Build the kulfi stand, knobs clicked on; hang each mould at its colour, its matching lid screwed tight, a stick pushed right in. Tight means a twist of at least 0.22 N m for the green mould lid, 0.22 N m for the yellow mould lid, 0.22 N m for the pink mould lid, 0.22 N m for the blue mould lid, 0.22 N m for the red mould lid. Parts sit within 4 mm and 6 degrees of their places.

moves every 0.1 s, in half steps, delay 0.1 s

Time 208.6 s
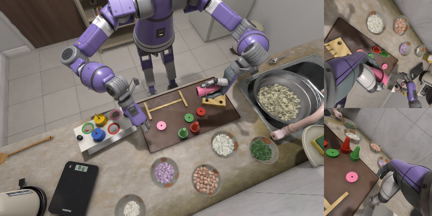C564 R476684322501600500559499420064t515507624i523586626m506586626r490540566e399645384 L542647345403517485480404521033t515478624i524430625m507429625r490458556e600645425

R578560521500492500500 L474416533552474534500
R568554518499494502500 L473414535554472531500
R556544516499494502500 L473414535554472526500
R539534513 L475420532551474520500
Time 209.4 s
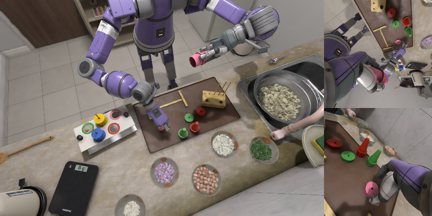C564 R497699327500600499565500424064t515507624i523586626m506586626r490540566e414657379 L532615356411503454520412456033t515478624i524430625m507429625r490458556e602633423

hold
hold
hold
R501506498 Lt504471491r500499500
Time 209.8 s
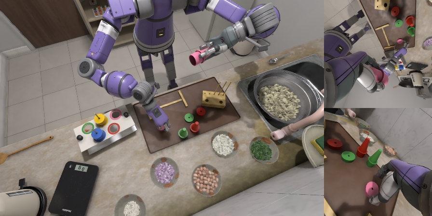C564 R497699327500600499565500424064t515507624i523586626m506586626r490540566e414657379 L532614357412503453521414454033t515478624i524430625m507429625r490458556e602632423

R499514497
R498524499
R498530499t500503500i500499500m500497500
R499536497501500498500t500505500i500496500m500495500
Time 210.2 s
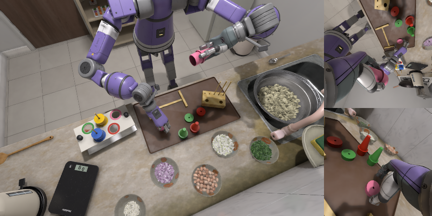C564 R497703327500600500565500424064t515507624i523586626m506586626r490540566e414658380 L532614357412503453521414454033t516478624i524430625m507429625r490457556e602632423

R499534497t500505500m500495500
R500520500t499505500i500496500m500495500
Rt499504500i500496500m500494500
R500500500t500504500i500496500m500494500
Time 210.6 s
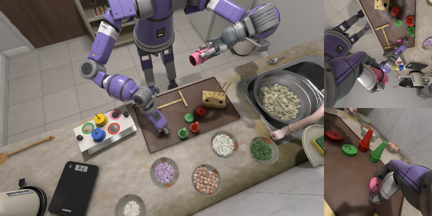C564 R497709327500600500565500424052t515513624i523581626m506580626r490540566e414661381 L532614357412503453521414454033t516478624i524430625m507429625r490457556e602632423

Rt500504500i500495500m500494500
Rt500499500i500495500m500499500
Ri500494500
Ri500494500m500500499
